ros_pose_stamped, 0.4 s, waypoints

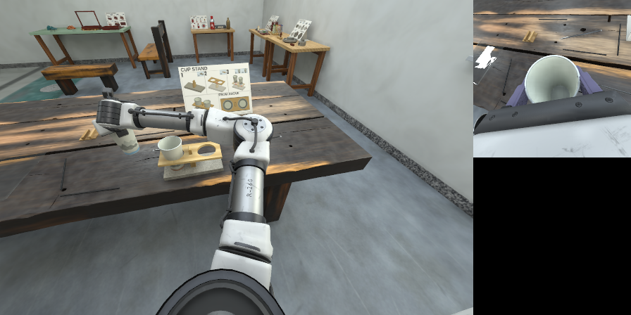R 869 295 212, 73 38 -57, 47 -88 0, 80. Base. Camera 251 -17 562, 71 -15 -68, -21 -98 0
pose: {position: {x: 0.8694, y: 0.2945, z: 0.2115}, orientation: {x: -0.859, y: -0.213, z: -0.452, w: 0.111}}
gripper: {position: 0.0802}
base: {forward: 0.0000, left: 0.0000, turn_left: 0.000}

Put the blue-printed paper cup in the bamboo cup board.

pose: {position: {x: 0.8522, y: 0.1821, z: 0.2952}, orientation: {x: -0.876, y: -0.132, z: -0.459, w: 0.070}}
gripper: {position: 0.0800}
base: {forward: 0.0001, left: 0.0001, turn_left: 0.000}
